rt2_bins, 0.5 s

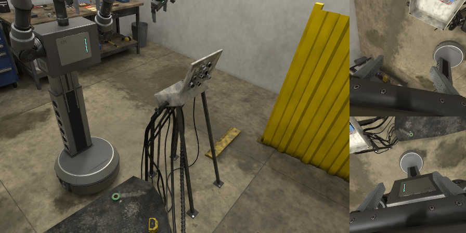R 317 11 1300, 0 0 -100, 0 -100 0, 110. L 426 438 1231, -26 35 -90, 11 -91 -39, 107. Camera 1500 -733 1670, -48 63 -61, 76 65 8

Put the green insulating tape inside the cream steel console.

0 128 128 128 128 128 128 0 182 172 110 227 145 161 7
